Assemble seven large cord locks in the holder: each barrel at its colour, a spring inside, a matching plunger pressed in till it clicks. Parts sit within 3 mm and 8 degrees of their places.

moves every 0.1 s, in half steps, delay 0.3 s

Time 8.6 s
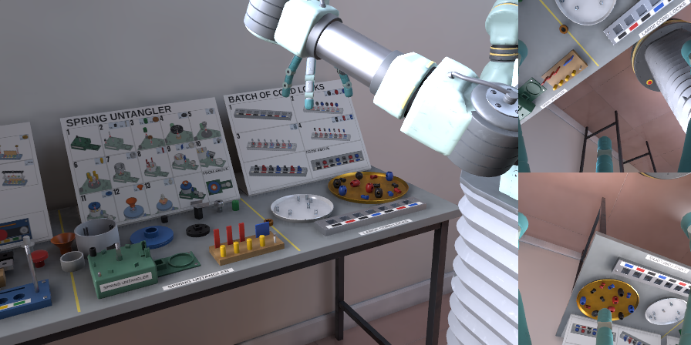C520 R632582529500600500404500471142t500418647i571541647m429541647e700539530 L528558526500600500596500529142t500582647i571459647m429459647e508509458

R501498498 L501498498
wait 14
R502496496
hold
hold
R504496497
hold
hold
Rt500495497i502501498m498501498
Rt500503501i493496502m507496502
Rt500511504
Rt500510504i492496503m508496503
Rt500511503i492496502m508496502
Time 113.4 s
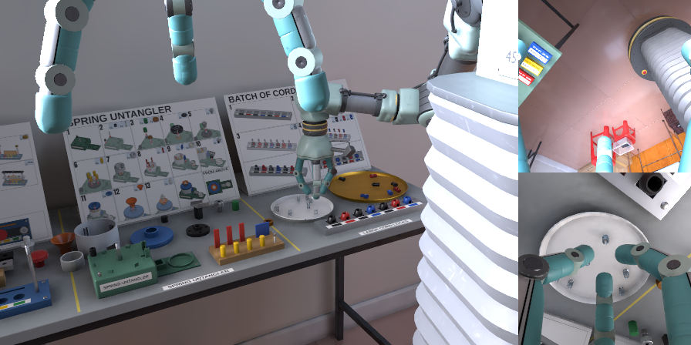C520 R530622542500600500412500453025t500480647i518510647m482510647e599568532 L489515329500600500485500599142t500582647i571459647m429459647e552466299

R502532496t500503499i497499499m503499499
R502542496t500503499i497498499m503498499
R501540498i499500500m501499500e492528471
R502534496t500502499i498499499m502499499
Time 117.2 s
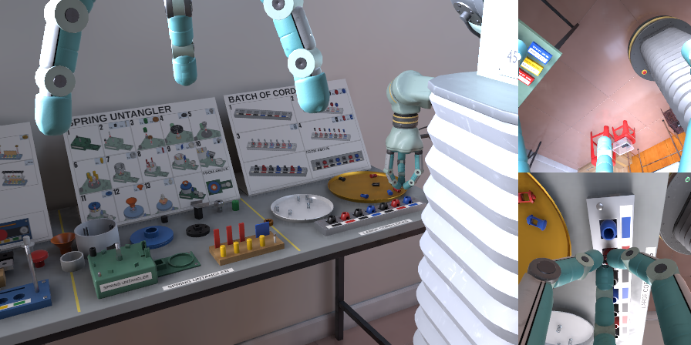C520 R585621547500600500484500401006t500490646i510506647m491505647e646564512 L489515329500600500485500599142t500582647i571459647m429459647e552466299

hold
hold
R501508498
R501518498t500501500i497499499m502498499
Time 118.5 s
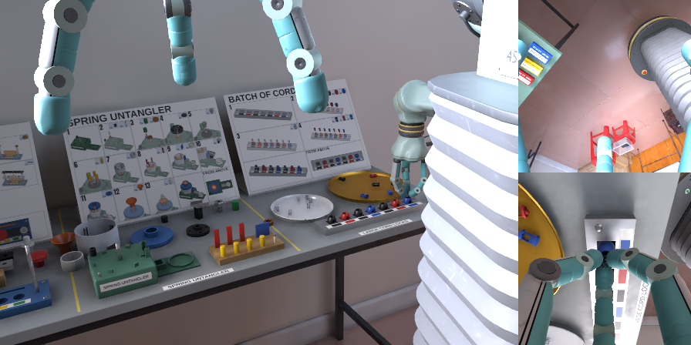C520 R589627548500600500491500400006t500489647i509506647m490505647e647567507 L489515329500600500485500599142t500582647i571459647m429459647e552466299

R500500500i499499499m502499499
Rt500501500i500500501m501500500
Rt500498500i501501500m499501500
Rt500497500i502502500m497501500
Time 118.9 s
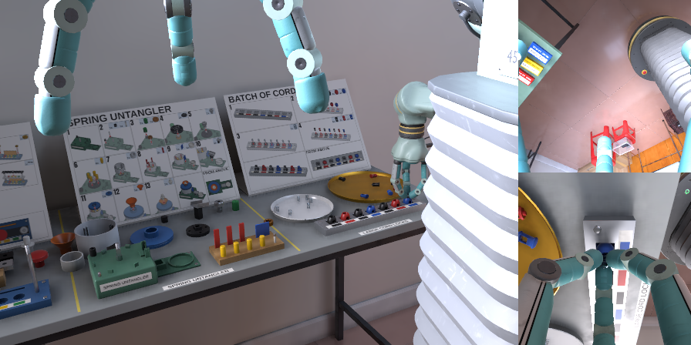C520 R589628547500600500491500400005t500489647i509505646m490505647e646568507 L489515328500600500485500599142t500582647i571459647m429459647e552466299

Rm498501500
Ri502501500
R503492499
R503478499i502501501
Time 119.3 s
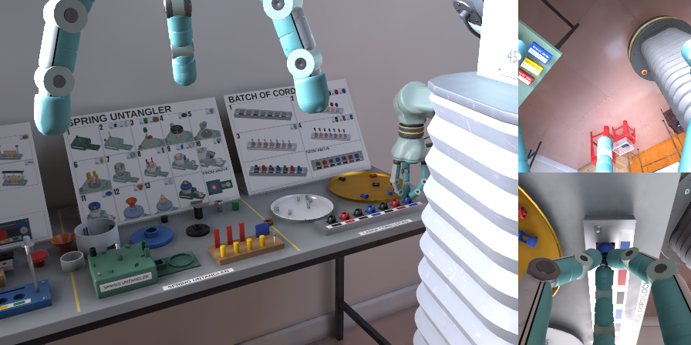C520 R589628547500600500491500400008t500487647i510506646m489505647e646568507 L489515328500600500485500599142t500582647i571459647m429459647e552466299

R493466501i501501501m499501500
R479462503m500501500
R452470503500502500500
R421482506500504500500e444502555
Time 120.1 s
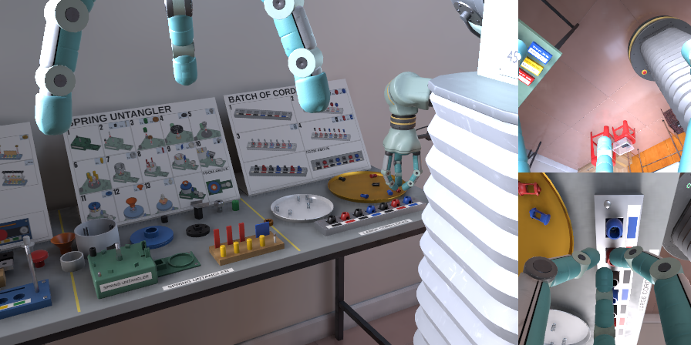C520 R582622548500600501490501401012t500486647i512507647m488507647e643565514 L489515328500600500485500599142t500582647i571459647m429459647e552466299

R369496509499506502500e380506550
R369494509499506502500e376504544
R373494509499506502500e377502533
R380496508502508501500e381500524
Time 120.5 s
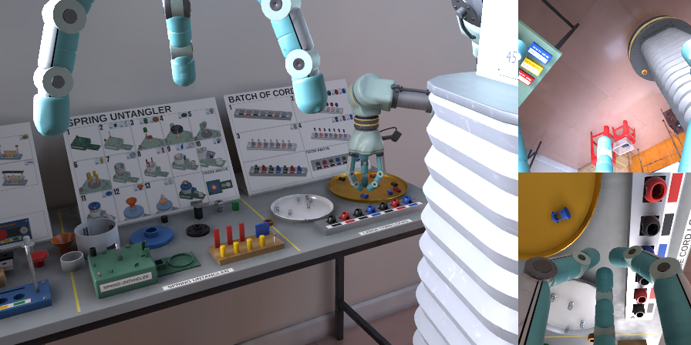C520 R562622549500600500486500401012t500486647i512507647m488507647e625567526 L488515329500600500485500599142t500582647i571459647m429459647e552466299

R402496505502506501500e399498515
R428496502e426498506
R459496502499502502500e454500502
R482494500
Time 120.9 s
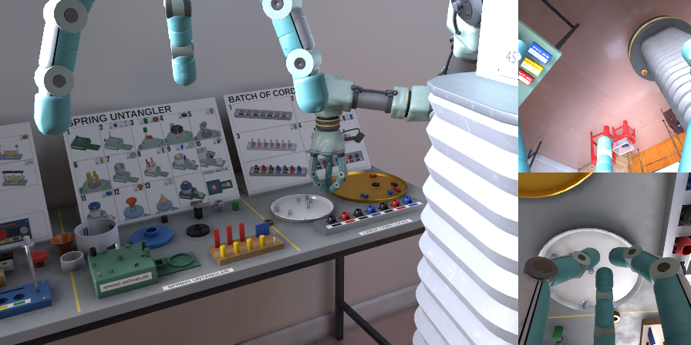C520 R536622551500600500481500402012t500486647i512506647m488507647e604567532 L488515329500600500485500599142t500582647i571459647m429459647e552466299

hold
hold
hold
hold
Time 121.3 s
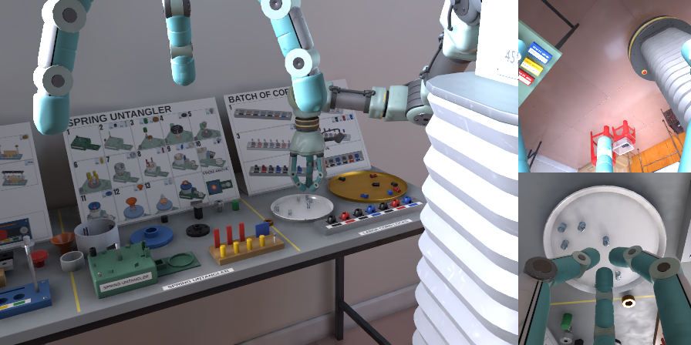C520 R526622552500600500479500402012t500486647i512506647m488507647e594567533 L488515329500600500485500599142t500582647i571459647m429459647e552466299

hold
hold
R502496496
hold
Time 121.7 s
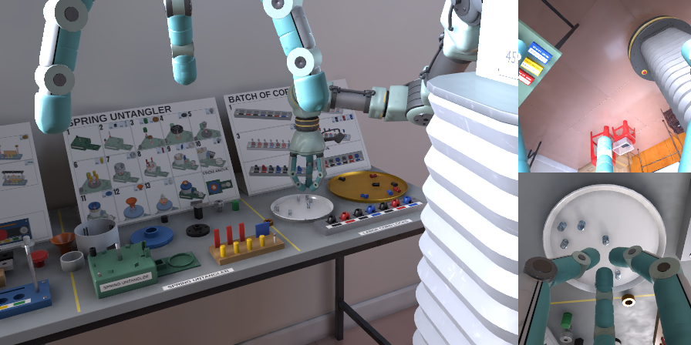C520 R526622552500600500479500402012t500486647i512506647m488507647e594567533 L489515329500600500485500599142t500582647i571459647m429459647e552466299

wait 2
R503514499
R503532499
R504542497
R503540499502500501500
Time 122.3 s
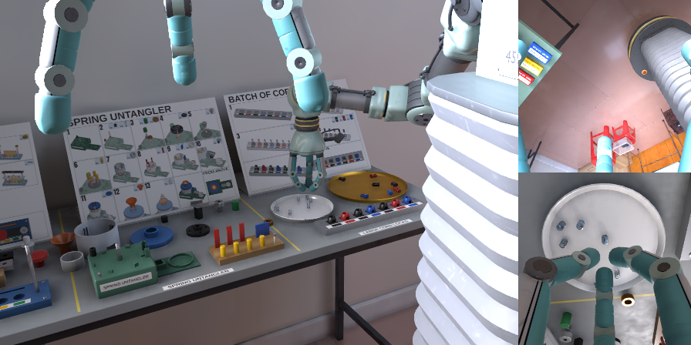C520 R526622552500600500479500402012t500486647i512506647m488507647e594567533 L489515329500600500485500599142t500582647i571459647m429459647e552466299

R503534499
R504530497
R503522499
R503516499e491512487
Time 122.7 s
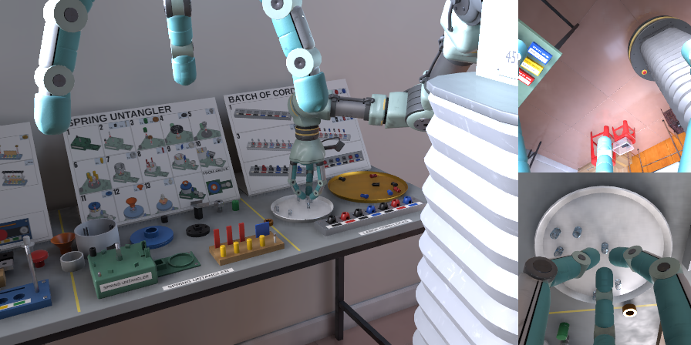C520 R526628552500600500479500402012t500486647i512506647m488507647e593570530 L488515329500600500485500599142t500582647i571459647m429459647e552466299

hold
R503502499
R503498499
hold
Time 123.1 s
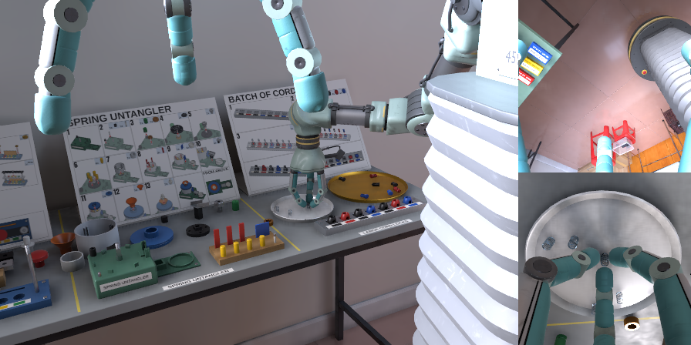C520 R526633552500600500479500402012t500486647i512506647m488507647e593572528 L489515329500600500485500599142t500582647i571459647m429459647e552466299

hold
Rt500505500i496498500m505497500
Rt500506500i495498500
Rt500506499i495497499m506497499
Rt500502499i497499499m503498498
R503494499i497498498m504498498
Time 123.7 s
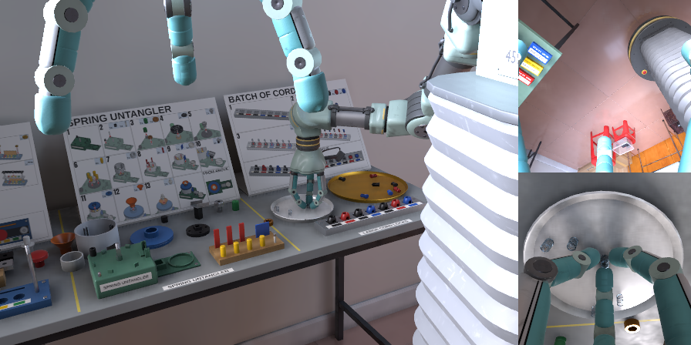C520 R526634552500600500479500402010t500487647i512506647m489506647e593573527 L489515329500600500485500599142t500582647i571459647m429459647e552466299

R503482499
R503466499
R503448499
R510436498
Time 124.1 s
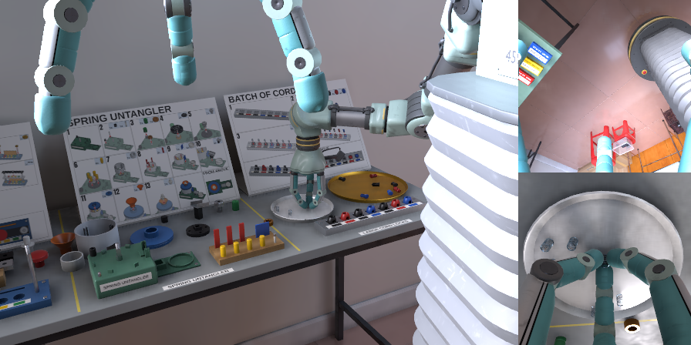C520 R526634552500600500479500402005t500490647i510505647m491505648e593572527 L488515329500600500485500599142t500582647i571459647m429459647e552466299

R532442494498498499500e530478521
R558458491498496499500
R588478483498494499500
R612488481500494500500e603496486
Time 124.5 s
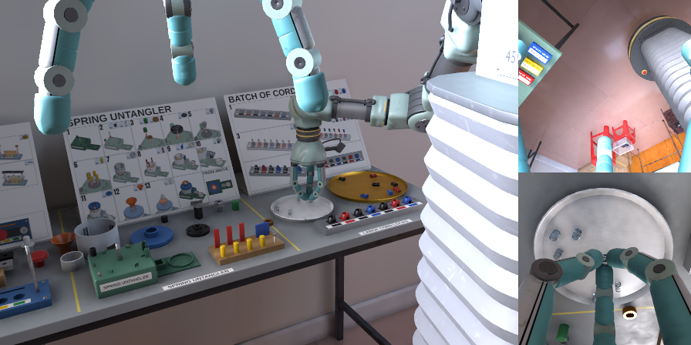C520 R526627552500600501479501402005t500489647i510505647m491505648e594569531 L488515329500600500485500599142t500582647i571459647m429459647e552466299

R626494480500492500500e613498473
R629496479500492500500e616498463
R629498479500492500500e613496455
R628498480501492498500e610494449
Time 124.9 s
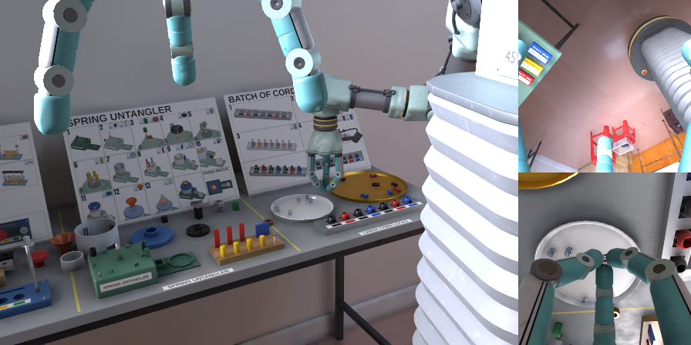C520 R537622550500600500482500402005t500489647i510505647m491505648e608567531 L488515329500600500485500599142t500582647i571459647m429459647e552466299

R623498480501492498500e603490444
R615498483e593488443
R591498487500494500500e570490452
R564498492e546494465
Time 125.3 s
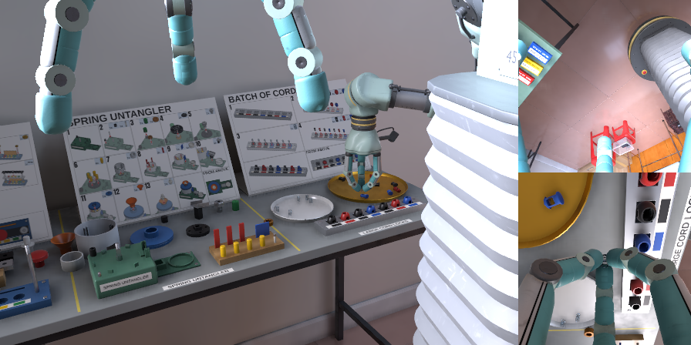C520 R562621546500600500487500401005t500489647i510505647m491505648e629567523 L489515329500600500485500599142t500582647i571459647m429459647e552466299

R534498494
hold
hold
hold
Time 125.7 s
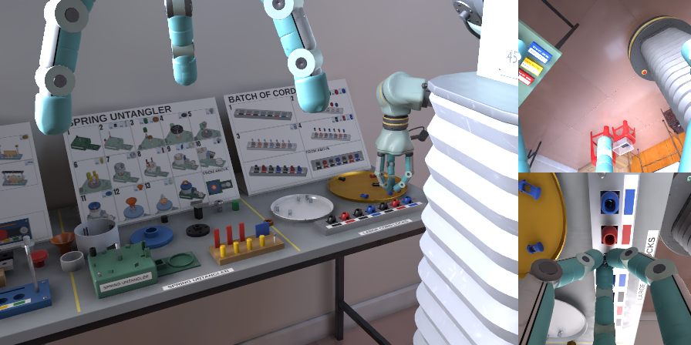C520 R579621543500600501491501400005t500489647i510505647m491505648e643565514 L489515329500600500485500599142t500582647i571459647m429459647e552466299

hold
hold
hold
R501508498
